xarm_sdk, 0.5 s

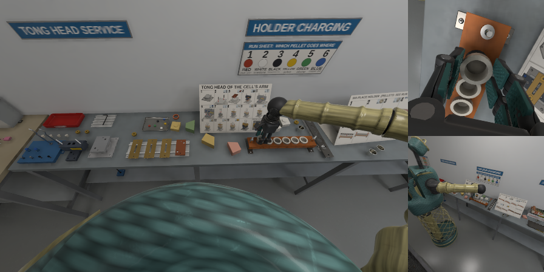R 677 -191 939, -2 -1 -100, 97 26 -2, 44. Base. Camera 121 16 1636, 57 14 -81, 23 -97 0
arm.set_servo_cartesian([677.1, -190.6, 939.1, -178.9, 0.3, 105.0])
arm.set_gripper_position(334)
base.move(0.0, 0.0, 0.0)

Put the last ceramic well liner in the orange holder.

arm.set_servo_cartesian([677.4, -191.4, 925.9, -178.8, 0.3, 105.1])
arm.set_gripper_position(303)
